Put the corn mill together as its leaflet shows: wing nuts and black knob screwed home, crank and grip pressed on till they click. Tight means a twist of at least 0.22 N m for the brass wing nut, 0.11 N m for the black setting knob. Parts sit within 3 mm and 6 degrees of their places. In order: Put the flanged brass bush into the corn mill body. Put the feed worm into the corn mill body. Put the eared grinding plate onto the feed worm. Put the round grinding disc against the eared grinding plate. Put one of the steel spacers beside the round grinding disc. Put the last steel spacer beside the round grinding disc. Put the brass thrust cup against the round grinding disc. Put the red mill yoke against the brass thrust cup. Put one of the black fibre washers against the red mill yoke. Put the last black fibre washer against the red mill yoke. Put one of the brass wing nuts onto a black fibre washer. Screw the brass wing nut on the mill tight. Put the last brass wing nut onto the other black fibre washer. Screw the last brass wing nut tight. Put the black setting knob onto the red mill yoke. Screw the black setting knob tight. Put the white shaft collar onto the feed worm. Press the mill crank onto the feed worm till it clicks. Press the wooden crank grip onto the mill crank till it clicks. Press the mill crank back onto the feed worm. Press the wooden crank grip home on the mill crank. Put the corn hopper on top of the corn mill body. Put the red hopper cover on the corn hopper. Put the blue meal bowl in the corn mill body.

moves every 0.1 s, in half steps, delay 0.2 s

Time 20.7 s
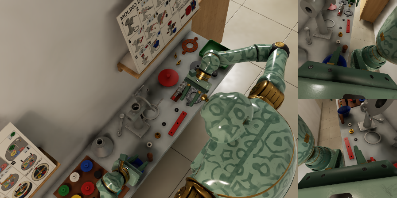C562 R516853430448560439424501565040e617821473 L469848366548561562579500439039e457813261

R428548441492522507500
R433544446494520508500
R449534458496514505500
R468522474499506502500
R482514487
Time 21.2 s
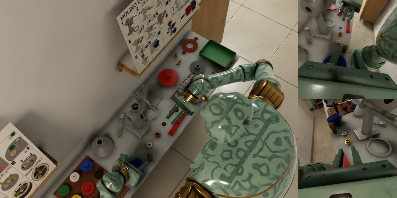C562 R497866414433551446438501578025e604842464 L469848366548561562579500439039e457813261

R492506494
hold
R500500500
hold
hold
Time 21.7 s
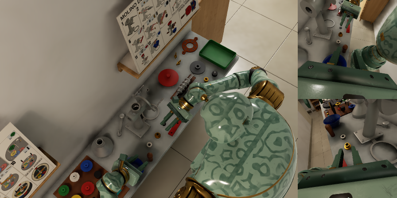C562 R492869410431550447440501580025e599847461 L469848366548561562579500439039e457813261

hold
R496502494
R488508488
R477514482
R473516478
R472518475
R473520478
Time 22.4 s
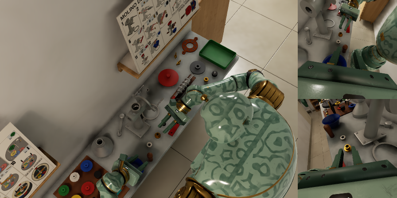C562 R488872406432550447439501580025e595850458 L469848366548561562579500439039e457813261

R478516485
R488508492
R495502496
hold
hold
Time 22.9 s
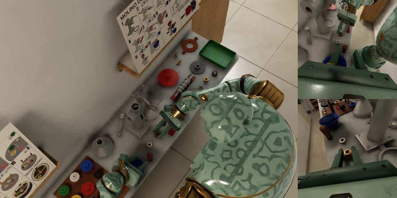C562 R483875403431550447439501580025e590853455 L469848366548561562579500439039e457813261

R502500501500500500474
hold
hold
hold
hold
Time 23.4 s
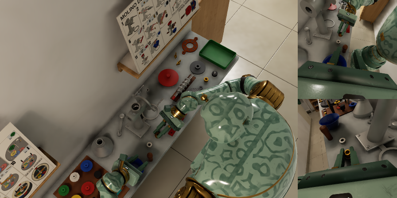C562 R483875403431550447439501580016e590853455 L469848366548561562579500439039e457813261

hold
R500488500 L507498508508494497500
R501472498498502499500 L515498516519490493500
R501452498496502500500 L521500521525486490500
R503442499491504500500 L523498526528484489500
R504450497479506501500 L523498526530482488500
R504462495470510503500 L521498526530482488500
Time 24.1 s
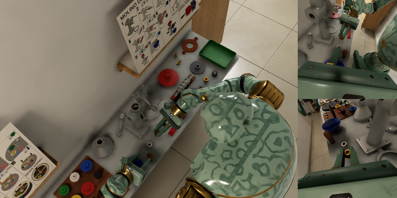C562 R484866402431548447441504581016e589852456 L473848370545547576585504447039e460815258

R506468492465512503500 L523498526530482488500
R506470492463512502500 L523496526532482489500
R505472494463512502500 L522496524532484489500
R505472494463512502500 L520498523531484486500
R507470495462510501500 L520498523531484486500
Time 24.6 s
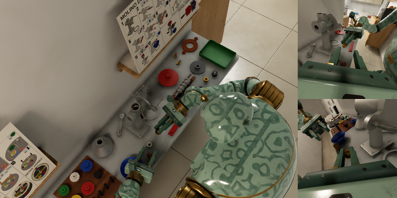C562 R485857401424530442449529581016e595856451 L479848378536518592592508463039e470828256

R507470495462506501500 L521498521530484488500
R507470495462504500500 L521498521530484488500
R507470495462502500500 L521498521530482488500
R507470495462500501500 L521498521530484488500
R507470495462500501500 L521496521533484487500
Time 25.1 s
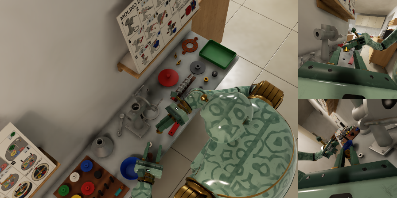C562 R487850400421510439454557569016e600860444 L484847384521487597598505479039e494851262

R507472495462502501500 L519496520533484487500
R506472496462502501500 L520498518528486489500
R506476496467502500500 L516494523520490492500
R504480495476500499500 L509490527511496496500
R503486499484500501500 L504492520
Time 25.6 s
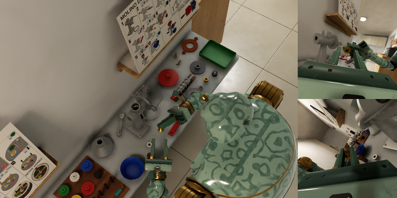C562 R488842399420489441455577546016e603864435 L489846390506460592600498493039e520863276

L500496509
R501498498497500501500 L501498503500500500500
hold
hold
hold
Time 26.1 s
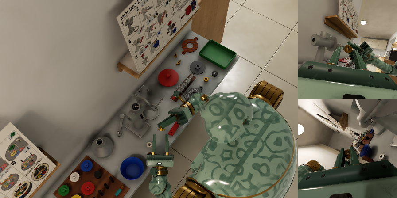C562 R489840399421484442455580539016e603865433 L490845392505458591600498493039e520864278

L504496506502500501500
L506494514
L506492520503500499500
L505490522503502499500
L503492517
L501494512500500500500
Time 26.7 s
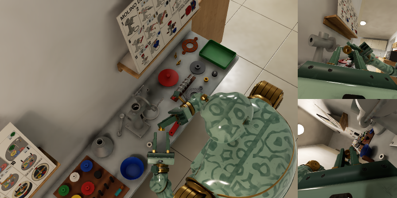C562 R489840399421484442455580540016e603865433 L491844395505457590600498493039e520865281

hold
hold
hold
L500500500500500500460
hold
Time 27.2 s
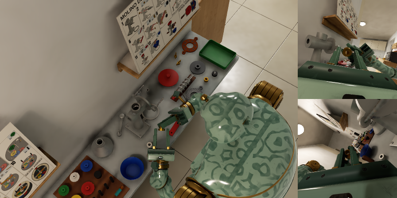C562 R489840399421484442455580540016e603865433 L491843398506457590600498493039e519866284

hold
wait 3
R500500500500500500516
hold
hold
hold
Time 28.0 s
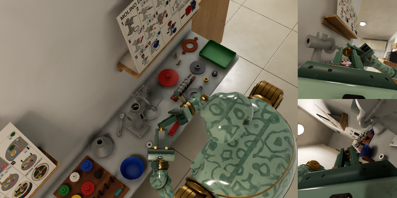C562 R489840399421484442455580540024e603865433 L491843398506457590600498493027e519866284

R505500503
R514500509
R529504518 L501498494
R543506530503500499500 L501496485497504501500
R546508533509498500500 L502474483494510504500
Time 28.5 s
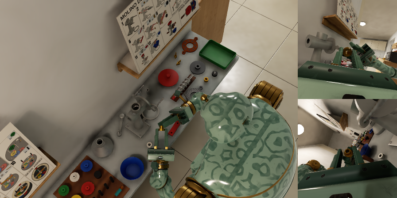C562 R492841401420484442455580540032e607864433 L491843398506457590600498493027e519866283

R538506532520496501500e534478525 L503440490488520507500
R531506528529494500500 L484440501482526509500
R526506528534494499500 L451470505480530508500
R525504527536492499500 L425502508480528508500
R525504527538492500500 L412516508480526510500
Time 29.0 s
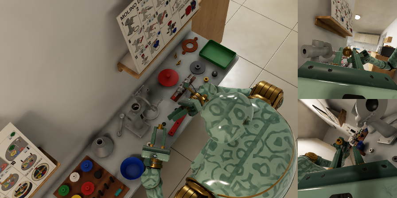C562 R501843409422494438454572551032e615859439 L488833396522467592597502477027e499862277

R525504526536492499500 L407520509478526509500e391448528
R525504526535492501500 L404522509478526509500e402446537
R525504527535490501500 L404524509478526509500
R525504527533486500500 L407522509480526510500
R526504528533484500500 L427518514482522509500
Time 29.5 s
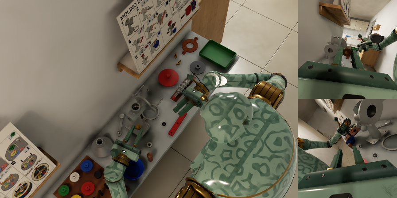C562 R508844416426516434449551569032e619848452 L463838398547488587588502452027e468849282

R526506528533484500500 L460512523486516506500
R529504527533482500500 L491506529491508505500
R529504527531480500500 L508502524
R527504526530480501500 L512500517
R526504528530480501500 L509500509500500500500
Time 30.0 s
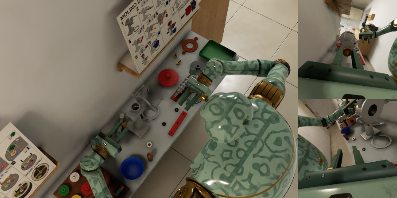C562 R515846425438538431436527572032e622833463 L451842404560502580580500440027e454841297

R526504528531480500500
R528504529533480500500
R525504526529482500500
R519502520522486500500
R513502515515492501500
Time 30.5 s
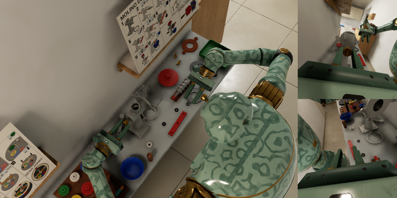C562 R522848432448555434425507565032e622825468 L452842405560502580580500440027e454841298

hold
hold
hold
L504498502
L506500505501502498500
L509500509
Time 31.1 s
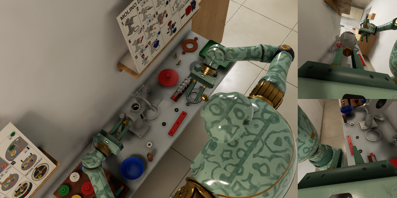C562 R524848435451561437421501562032e623820470 L452842405560502580580500440027e454841298

L509498509
L509498509
L508498506
L506498505
L505500504
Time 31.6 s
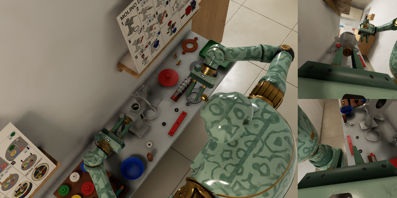C562 R524848435451560437421501562032e623820470 L454842407561501579579499439027e455842300

hold
hold
hold
L504498502
L505498504
L506498505
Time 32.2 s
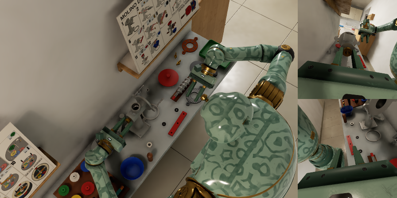C562 R524848435451560437421501562032e623820470 L455842408561501579579499439027e455842300

L505500504
L505500504
L505498504
L503498504
hold
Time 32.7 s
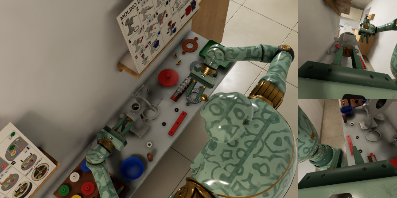C562 R524848435451560437421501562032e623820470 L456842409561501579579499439027e455843301

hold
R503504512
R507508528501500498500
R511512550504498497500
R516518572505498498500
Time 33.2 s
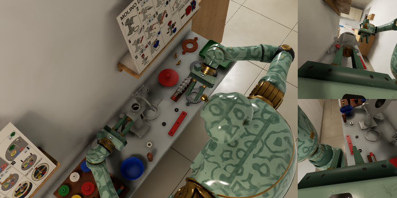C562 R524849437452561437421502562032e623820470 L456842409561501579579499439027e455843302

R518522586504500495500
R520526596504500495497
R521526599506500496500
R521528599507500495497
R520526596507500495500
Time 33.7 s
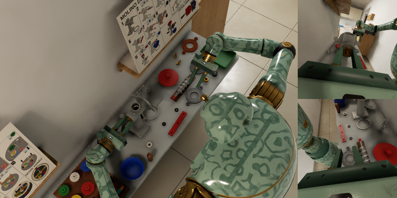C562 R529855461454565440421501561029e623816471 L456842409561501579579499439027e455843302

R520528596506500496500
R517528590504500495500
R512528577504500495500
R502528541
R493524505504502497497
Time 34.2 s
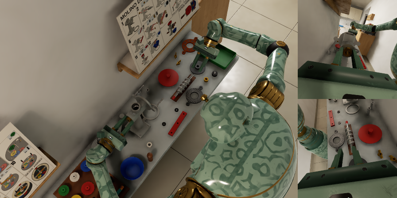C562 R533863485457569442421502561028e615818474 L456842409561501579579499439027e455842302

R493516492
R496508494
hold
hold
hold
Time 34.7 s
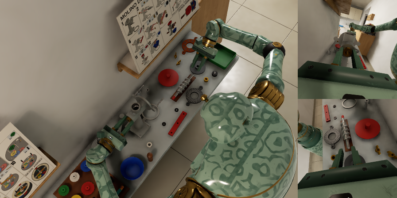C562 R532866485457571444421502562025e614820474 L456842409561501579579499439027e455842302

R495506496501500503500
R489516490
R485524484503498504500
R484530479
R481532475501500503500
R480532477
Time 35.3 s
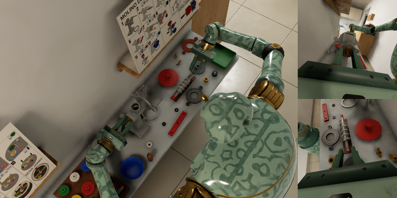C562 R529871482456570444421499561025e613823473 L456842409561501579579499439027e455842302

R487524485
R494514490
R498504495
hold
hold
